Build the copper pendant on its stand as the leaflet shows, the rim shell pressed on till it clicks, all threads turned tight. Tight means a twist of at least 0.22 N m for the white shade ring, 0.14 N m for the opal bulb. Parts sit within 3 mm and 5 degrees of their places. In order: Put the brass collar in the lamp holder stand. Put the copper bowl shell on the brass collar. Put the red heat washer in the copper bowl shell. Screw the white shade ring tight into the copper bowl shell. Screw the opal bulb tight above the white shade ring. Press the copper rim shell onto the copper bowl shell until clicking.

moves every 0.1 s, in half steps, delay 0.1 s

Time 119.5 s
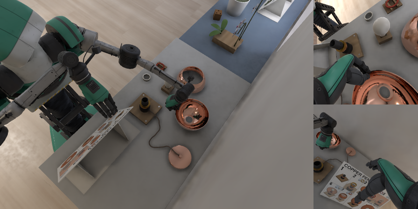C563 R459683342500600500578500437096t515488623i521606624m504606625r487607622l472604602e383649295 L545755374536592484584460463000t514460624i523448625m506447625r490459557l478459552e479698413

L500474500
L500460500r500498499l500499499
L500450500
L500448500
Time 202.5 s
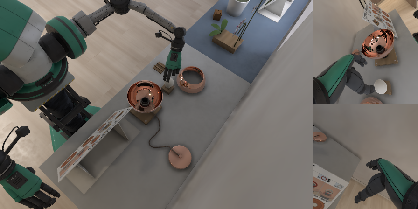C563 R421679265500600500578500437096t515488623i521606624m504606625r487607622l472604602e326670272 L531725411499600499516501599073t515497624i524410625m507410626r490460566l479461559e466665471

L519564518502460498500
L511544509500474498500
L505520503500486498500
hold
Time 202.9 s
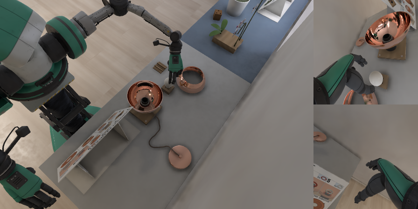C563 R421679265500600500578500437096t515488623i521606624m504606625r487607622l472604602e326670272 L535737415499600500490500599073t515497624i524410625m507410626r490460566l479461559e464672476

L500500500
hold
hold
L500520502t500497500i500501500m500501499
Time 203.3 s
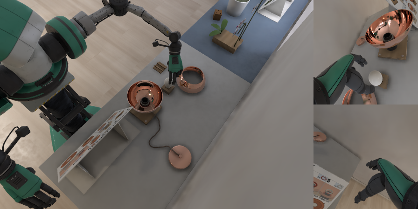C563 R421679265500600500578500437096t515488623i521606624m504606625r487607622l472604602e326670272 L535737415500600500488500599073t515497624i524410625m507410626r490460566l479461559e463673477

L499540504t500491500i500504500m500504499r500500499l500500499
L499556504t500497500i500501500m500501500r500500501l500501500
L498556502t500491500i500505500m500504500r500500499l500500499
L500550502t500503500i501500500m500500501r500500501l500500501
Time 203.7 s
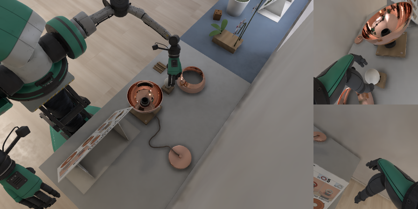C563 R421679265500600500578500437096t515488623i521606624m504606625r487607622l472604602e326670272 L535745415499600500489500599065t515492624i524412625m506412625r490460566l478461559e464674476

L500540500i501500500
L500522500i500498500m500499500
hold
hold
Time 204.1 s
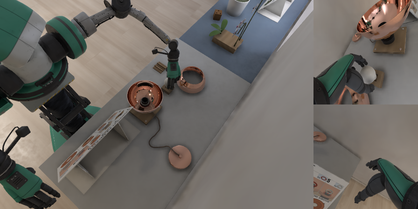C563 R421679265500600500578500437096t515488623i521606624m504606625r487607622l472604602e326670272 L535752416500600500489500599067t515494624i524412625m506412625r490460566l478461560e466674474

Lt500496500i500503500m500503500
Lt500491500i500509500m500508500
Lt500487500i500512500m500512500
Lt500498500i500501500m500501500
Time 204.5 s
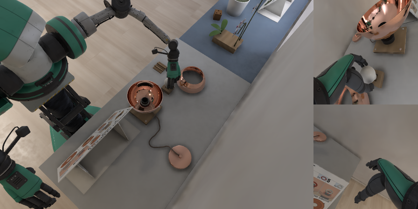C563 R421679265500600500578500437096t515488623i521606624m504606625r487607622l472604602e326670272 L535752416500600500489500599057t515489624i524417625m506417625r490460566l478461560e466675475

Lt500494500i500501500m500502500r500500499l501500499
Lt501486499i499503500m500504499r500500497l501500497
Lt501483498i499508499m500508498
Lm500508498r500500497
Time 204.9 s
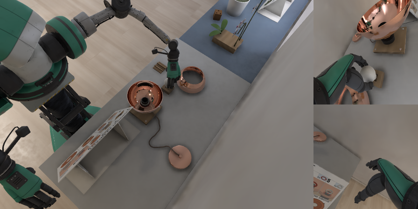C563 R421679265500600500578500437096t515488623i521606624m504606625r487607622l472604602e326670272 L535752416500600500489500599052t515485625i524419626m506418625r490460565l479461558e466675475

Lt501483497i499510499m500511498r500500497l501500498
Lr500500497l501500498
Lr500500497l500500498
Lt500482497r500500497l500500498
hold
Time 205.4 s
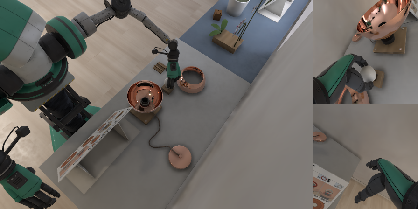C563 R421679265500600500578500437096t515488623i521606624m504606625r487607622l472604602e326670272 L535752416500600500489500599051t516486624i524420625m506419625r491460561l479461555e466675475

L500498500r500499497l500499498
L500486500
L500470500
L500454500r499499499l500499498
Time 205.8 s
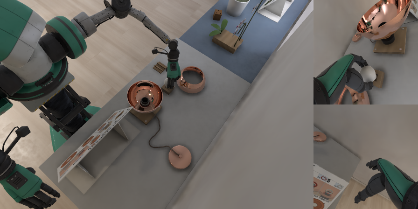C563 R421679265500600500578500437096t515488623i521606624m504606625r487607622l472604602e326670272 L535752416500600500489500599051t515486624i524420625m506419625r491460558l479460553e465675475

L498448500e490504514
L498454500e491504511
L500468502r500498499
L500482500
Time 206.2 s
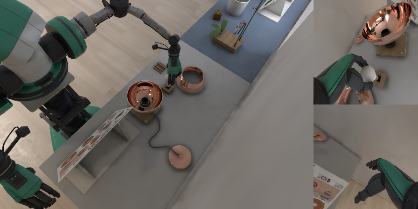C563 R421679265500600500578500437096t515488623i521606624m504606625r487607622l472604602e326670272 L535743416500600500489500599051t515486624i524420625m506419625r490459557l478459551e463675477

hold
hold
hold
L493478495
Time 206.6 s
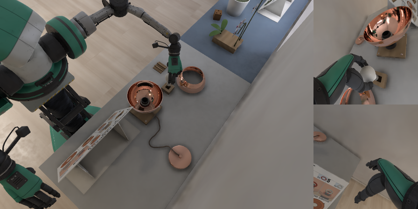C563 R421679265500600500578500437096t515488623i521606624m504606625r487607622l472604602e326670272 L535740416500600500489500599051t515486624i524420625m506419625r490457556l478459551e463674477

L486456488
L476426475
L470408470502500500500
L467394464
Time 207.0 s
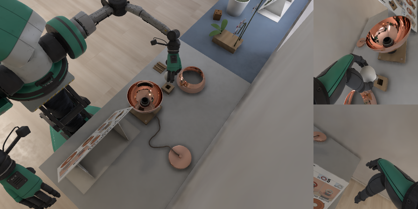C563 R421679265500600500578500437096t515488623i521606624m504606625r487607622l472604602e326670272 L532731412500600500489500599051t515486624i524420625m506419625r490457556l478459551e462675479

L465392465502500502500
L462396461
L455406454
L443438439500500502500
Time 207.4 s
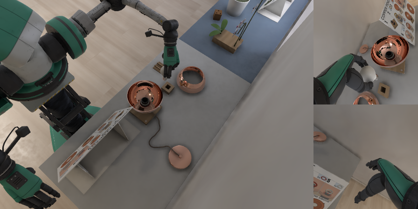C563 R421679265500600500578500437096t515488623i521606624m504606625r487607622l472604602e326670272 L525710405500600501488499599051t515485624i524420625m506419625r490457556l478459551e459667479

L431478427502500502500
L429524425
L433554429
L438568434
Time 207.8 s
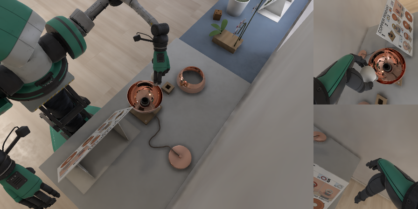C563 R421679265500600500578500437096t515488623i521606624m504606625r487607622l472604602e326670272 L512707391499600503488497599051t515485624i524420625m506419625r490457556l478459551e458658477

L445566439
L455552454e512494482
L469536468500500500500
L486518484
